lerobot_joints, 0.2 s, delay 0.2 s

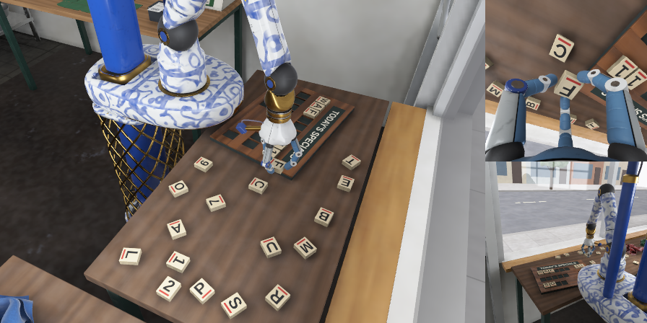R joints 17 29 -5 122 1 26 -104, 430 -149 80, 4 -5 -100, 13 99 -5, 40, tips 0 -24 145, 27 13 146, -27 13 146. Torso joints 575. Base. Camera 658 -837 777, -31 65 -69, 90 43 0
{"j1.pos": 16.5, "j2.pos": 28.5, "j3.pos": -4.9, "j4.pos": 121.9, "j5.pos": 0.8, "j6.pos": 26.4, "j7.pos": -104.1, "grip.pos": 28, "thumb_x.pos": 0.0, "thumb_y.pos": -24.1, "thumb_z.pos": 144.6, "index_x.pos": 26.7, "index_y.pos": 12.8, "index_z.pos": 145.6, "middle_x.pos": -27.2, "middle_y.pos": 13.2, "middle_z.pos": 145.9, "t1.pos": 574.8, "forward.pos": 0.0, "left.pos": 0.0, "turn_left.pos": 0.0}

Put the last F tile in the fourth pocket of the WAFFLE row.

{"j1.pos": -5.1, "j2.pos": 25.8, "j3.pos": -7.7, "j4.pos": 128.5, "j5.pos": -1.4, "j6.pos": 23.1, "j7.pos": -81.5, "grip.pos": 18, "thumb_x.pos": 0.0, "thumb_y.pos": -24.0, "thumb_z.pos": 144.6, "index_x.pos": 19.8, "index_y.pos": 11.4, "index_z.pos": 143.9, "middle_x.pos": -21.0, "middle_y.pos": 12.7, "middle_z.pos": 144.4, "t1.pos": 574.8, "forward.pos": -0.1, "left.pos": -0.1, "turn_left.pos": 0.0}
